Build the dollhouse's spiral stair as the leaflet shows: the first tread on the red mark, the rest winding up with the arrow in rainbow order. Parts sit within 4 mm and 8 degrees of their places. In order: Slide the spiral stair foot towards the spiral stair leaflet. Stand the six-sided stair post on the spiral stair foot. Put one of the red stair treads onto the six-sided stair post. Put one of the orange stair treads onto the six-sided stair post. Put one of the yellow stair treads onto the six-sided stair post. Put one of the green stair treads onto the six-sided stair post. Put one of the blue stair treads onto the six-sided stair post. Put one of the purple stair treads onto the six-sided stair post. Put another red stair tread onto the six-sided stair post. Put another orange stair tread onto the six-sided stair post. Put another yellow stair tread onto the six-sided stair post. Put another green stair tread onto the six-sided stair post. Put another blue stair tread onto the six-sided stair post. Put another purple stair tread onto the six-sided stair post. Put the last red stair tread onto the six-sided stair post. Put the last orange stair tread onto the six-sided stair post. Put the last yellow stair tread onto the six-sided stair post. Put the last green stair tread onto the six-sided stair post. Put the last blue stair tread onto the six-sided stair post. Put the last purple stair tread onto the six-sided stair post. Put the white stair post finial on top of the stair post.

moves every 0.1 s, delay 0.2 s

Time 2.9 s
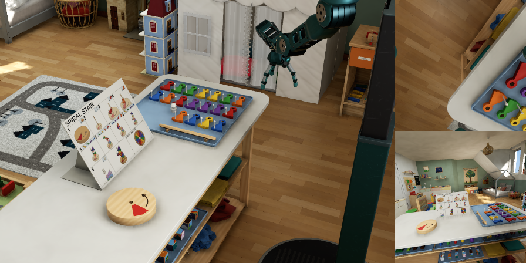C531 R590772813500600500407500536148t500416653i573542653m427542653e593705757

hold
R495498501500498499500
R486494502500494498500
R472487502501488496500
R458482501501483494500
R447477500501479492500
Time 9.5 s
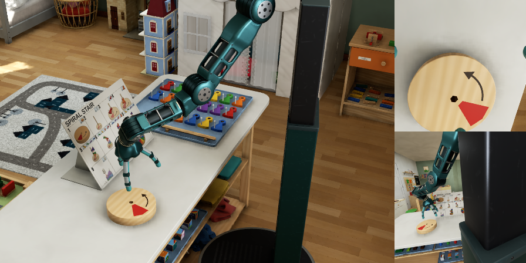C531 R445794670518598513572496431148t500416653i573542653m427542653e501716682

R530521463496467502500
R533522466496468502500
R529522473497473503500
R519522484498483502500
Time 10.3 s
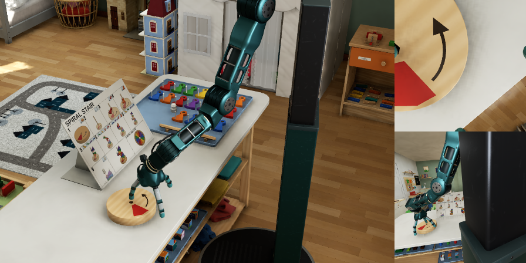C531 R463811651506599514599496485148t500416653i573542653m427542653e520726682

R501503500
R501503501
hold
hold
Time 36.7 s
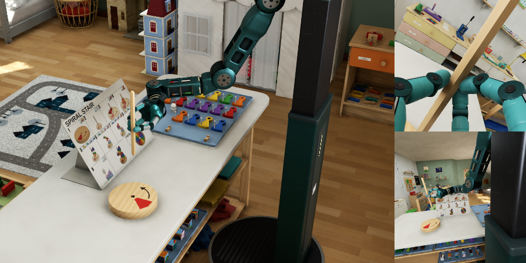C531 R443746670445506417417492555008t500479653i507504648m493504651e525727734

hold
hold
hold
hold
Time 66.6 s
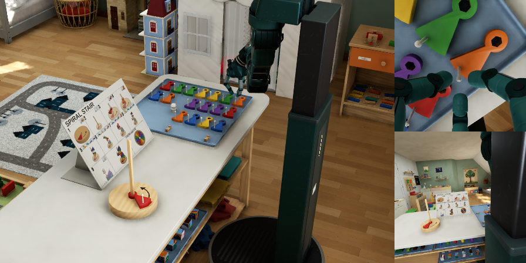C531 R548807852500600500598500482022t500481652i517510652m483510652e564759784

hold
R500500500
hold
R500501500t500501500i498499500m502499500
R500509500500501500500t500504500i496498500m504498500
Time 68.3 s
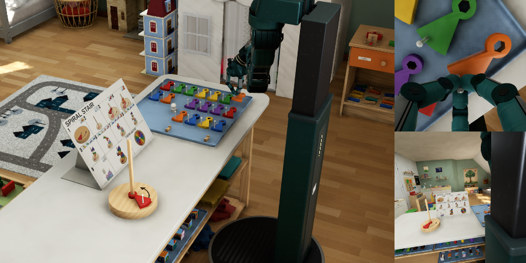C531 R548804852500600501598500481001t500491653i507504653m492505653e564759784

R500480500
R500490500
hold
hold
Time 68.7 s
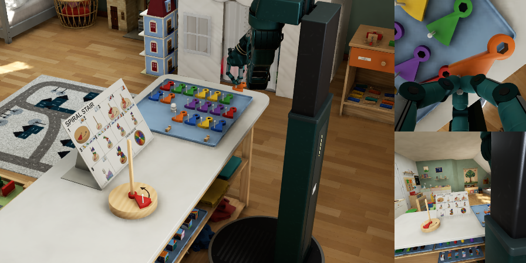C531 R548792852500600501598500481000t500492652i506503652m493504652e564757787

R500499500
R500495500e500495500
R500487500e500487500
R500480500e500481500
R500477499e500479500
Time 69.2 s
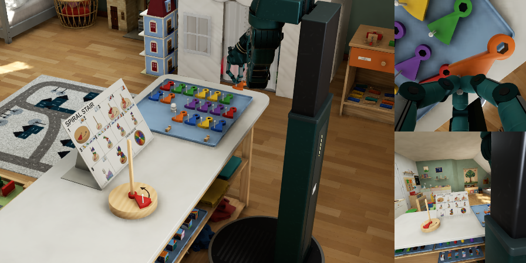C531 R548790852500600500598500481000t500492652i506503652m493504652e564756787

R500478499e500479500
R500483500e500480499
R500492500e500489499
hold
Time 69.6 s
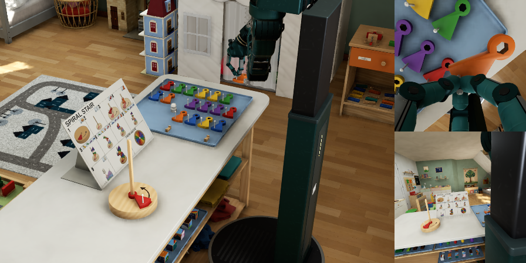C531 R548781852500600500598500481000t500492652i506503652m493504652e564747787

hold
hold
hold
R494497493500498499500
R486494484501495498500
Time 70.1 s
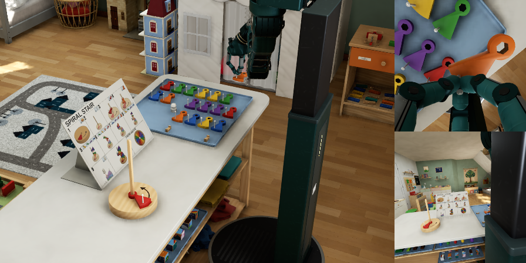C531 R548779852500600500598500481000t500492652i506503652m493504652e564744787

R474493471502492497500
R465493460501489497500i485493490
R460496453500486497500
R457499451499486498500
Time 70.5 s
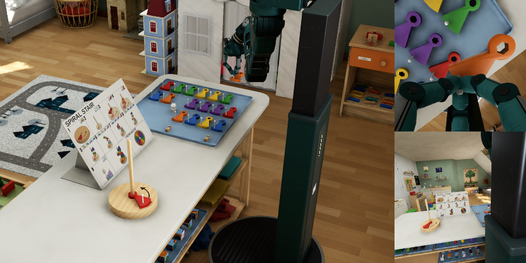C531 R542777845503600502599498488000t500492652i506503652m493504652e561747782

R456502451498486500500
R456503452498486501500
R457503450498486501500
R459502448498485502500i485493490
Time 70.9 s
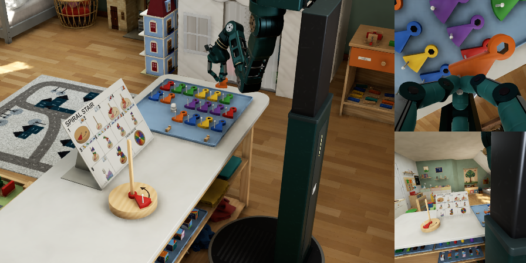C531 R526776827505600503600494506000t500492652i506503652m493504652e554753771

R462501446498484502500i485493490
R465500444497484502500i485493490
R467499442497483502500i485493491
R470498441497483502500i485493491
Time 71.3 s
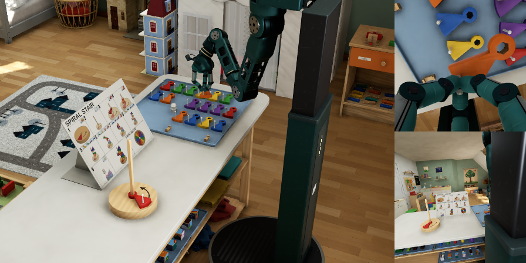C531 R506777802503600502595496531000t500492652i506503652m493504652e549756760

R473497440497482502500i485493491
R476495439497481502500i485493490
R478493438497481502500i485493490
R479491437497480503500i485493490
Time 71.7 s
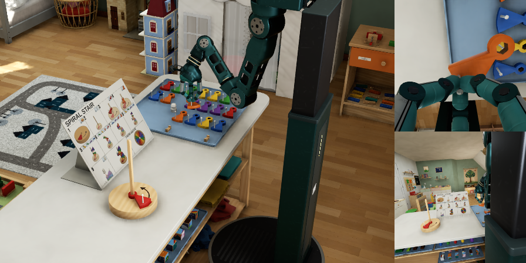C531 R493776776501600500584499555000t500492652i506503652m493504652e547758751

R481490438497479503500i485493490
R483488437497479503500t499512493i485493490m515490490
R485485437496480503500t499512493i485493490
R486483437497480503500t499512493i485494490m515490490
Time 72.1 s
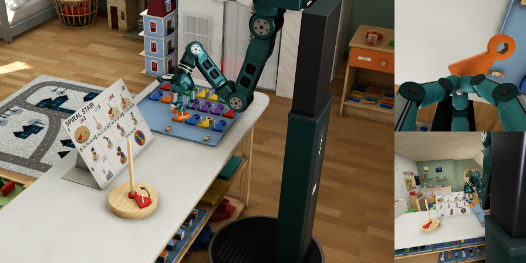C531 R486773752499600497566503575000t500492652i505503652m493504652e543758745

R487482438497480503500i485494491m515490490
R488480437497480503500i485494491m515490490
R489478438497481503500i485494491m515490490
R490477438498483503500i485494491m515490490
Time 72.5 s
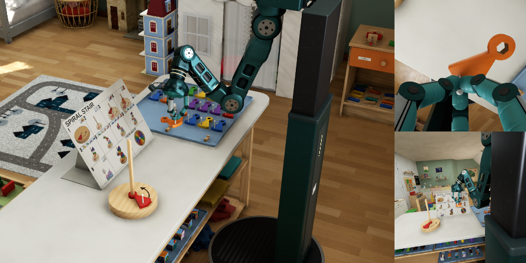C531 R479766721496600493537508593000t500492652i505503652m493504652e534756738

R492476438498484502500i485494491m515490490
R493475438499484502500i485494491m515490490
R493474439500486501500t499512494i485494491m515490490
R493473439501488501500t499512494i485494491m515490490
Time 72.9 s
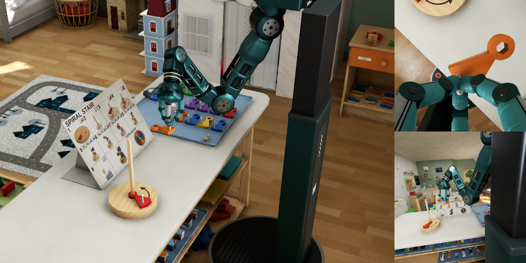C531 R475756694495599490511511599000t500492652i506503652m493504652e522750727

R490473439502491500500t499512494i485494491m515490490
R487475440503494499500t499512493i485494490m515490490
R483481445504498499500t499512493i485494490m515490490
R480487453505501500500t499512493i485494490m515490490
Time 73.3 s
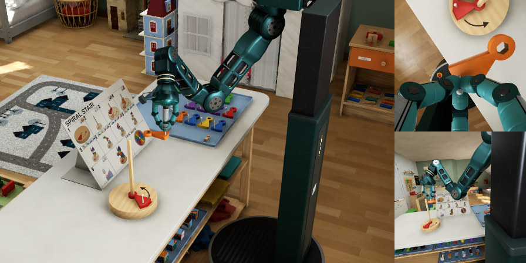C531 R472745667496600492493508599000t500492652i506503652m493504652e511738710

R484494468504502500500i485494491m515490490
R489499483502502500500i485494491m515490490
R494501494t499512494i485494491m515490490
R498500500500501501500t499512494i485494491m515490490
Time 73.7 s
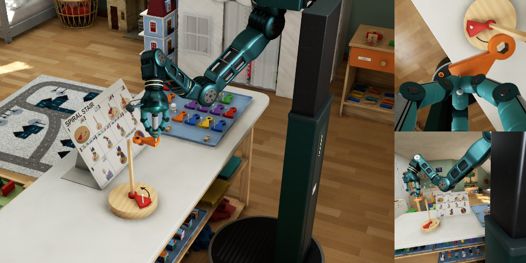C531 R465739647499600500492500600000t500493652i506503652m492504652e506724695

Rt499512493i485494490m515490489
Rt499512493i485494491m515490490
R499500501t499512493i485494491m515490490
R495501508t499512493i485494490m515490490
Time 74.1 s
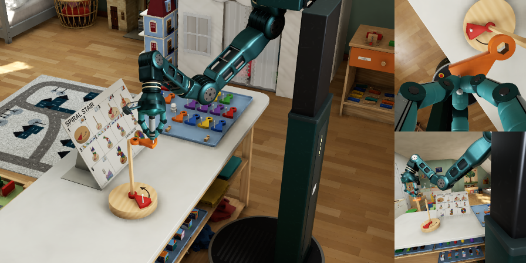C531 R464739646498600501493499600000t500492652i506503652m493504652e505722694

R491501517499500500500t499512493i485494490m515490490
R489501523t499512493i485494490m515490490
R488501524t499512493i485495491m515490490
R490501519500500499500t499512493i485495491m515490490
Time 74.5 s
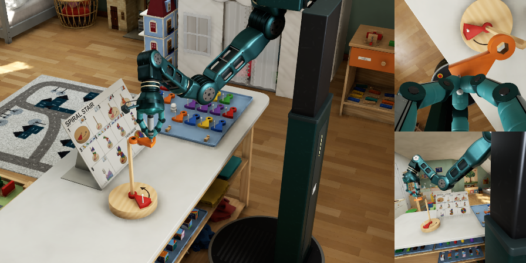C531 R462740648498600500493499600000t500493652i506503652m493504652e504723696

R493501512t499512493i485495491m516490490
R496503506t499512494i485495491m516490490
R499506502t499512494i485495491m516490490
R500507500t499512493i485495491m516490489
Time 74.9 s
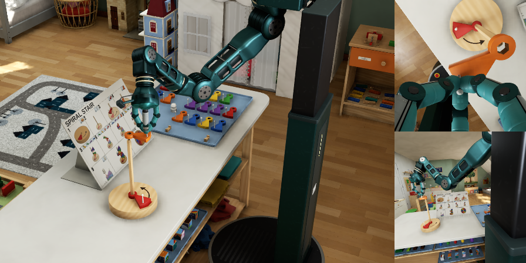C531 R457740657499600499493501600000t500493652i506503652m493504652e502724701

R501508500t499512493i485495491m516490489
R501509500t499512493i485495491m516490489
R500509500t499512493i485495491m515490489
R500510500t499512493i485495491m516490489
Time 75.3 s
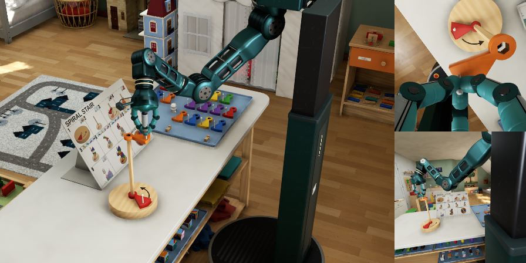C531 R457743658499600500493500600000t500493652i506503652m493504652e502725702

R500510500t499512493i485495491m515490489
R500507500t499512493i485495491m515490490
Rt499512493i485495491m515490490
Rt499512493i485495491m515490490
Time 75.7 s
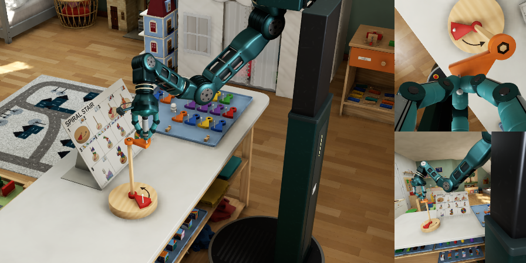C531 R457748658499600500493500600000t500492652i506503652m493504652e504727702

Rt499512493i485495491m515490490
R500500500t499512493i485495491
R500504500t499512493i485495491m515490489
R500509499t499512493i485495491m515490489
R500515499t499512493i485495491m515490489
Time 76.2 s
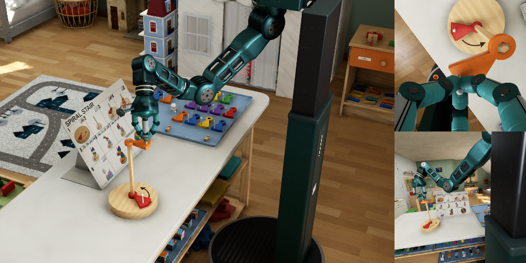C531 R457748658499600500493500600000t500492652i506503652m493504652e504727703

R500521500t499512493i485495491
R500526500t499512494i485495492m515490490
R500527500500500501500t499512494i485495492m515490490
R500526500t499512493i485495491
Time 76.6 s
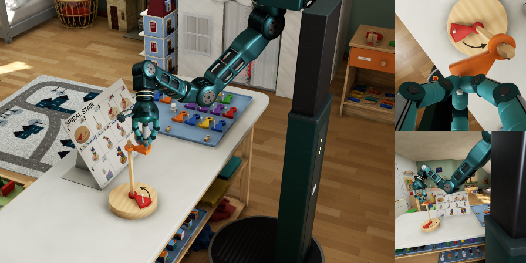C531 R457753657499600500493500600000t500492652i506503652m493504652e506730704

R501527500t499512493i485495491m516490489
R500527500t499512493i485495491m516490489
R500527500t499512493i485495491m516490489
R500527500501500501500t499512494i485495491m515490490
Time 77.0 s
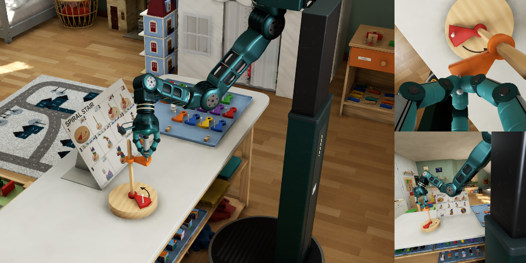C531 R457767657498600500493500600000t500492652i506503652m493504652e510735705

R500527500t499512494i485495491m515490490
R500527499t499512493i485495491m516490489
R500527500t499512493i485495491m516490489
R500527500t499512493i485495491m516490489
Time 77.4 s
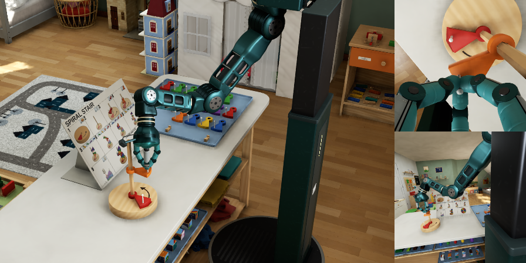C531 R457779657497600501493499600000t500492652i506503652m493504652e512737706

R500526500t499512493i485495491m516490489
R501525500t499512493i485495491m515490489
R501522500t499512493i485495491m515490489
R500519500t499512493i485496491m516490489
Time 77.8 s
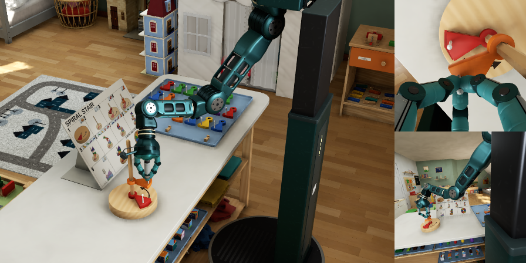C531 R457791657498600501493499600000t500492652i506503652m493504652e514739707

R500516500t499512493i485496491m515490490
R500513500t499512493i485496491m515490490
R500510500t499512493i485496491m515490490
R500506500t499512493i485496491m515490489
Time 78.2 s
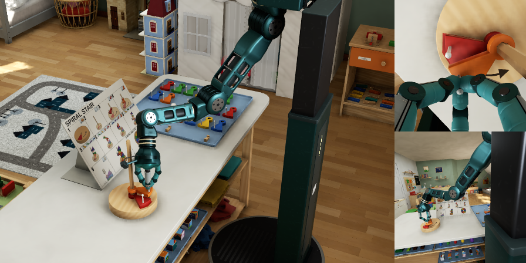C531 R457799657498600501493499600000t500492652i506503652m493504652e514739707

R500504500t499512493i485496491m515490489
Rt499512494i485496492m515490490
Rt499512494i486496492m515490490
Rt499512494i486496492m515490490
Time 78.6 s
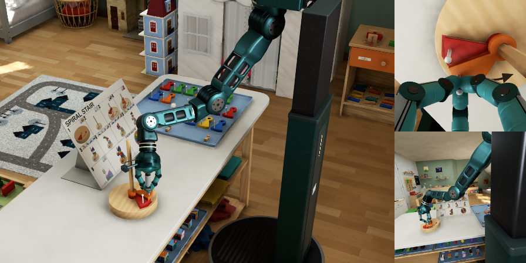C531 R457803657497600501493499600000t500492652i505503651m493504652e514739707

Rt499512493i486496492m516490490
R500501501501500500500t499509495i489497494m512492492
Rt500503498i496499498m504497497
Rt500499500i501500500m499500500
R499500500t500499500i501501500
Rt500498500i502501500m499501500
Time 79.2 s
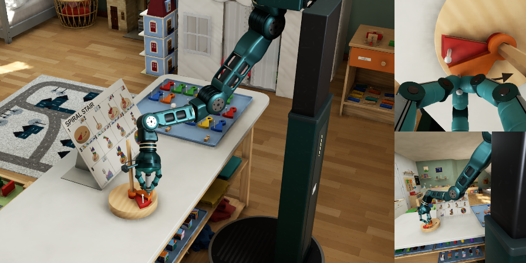C531 R457803657497600501493498600000t500491652i506504652m492505652e514739707

Rt500498500i502501500m498501500
Rt500494500i506503500m495503500
Rt500491500i508505500m492505500
Rt500493500m494504500
Ri505503501
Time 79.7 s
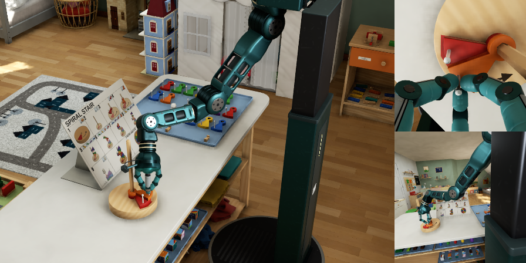C531 R457803657497600502493498600006t500488652i509505652m489506652e514739707

hold
hold
R500499500
R501496500
R502492500
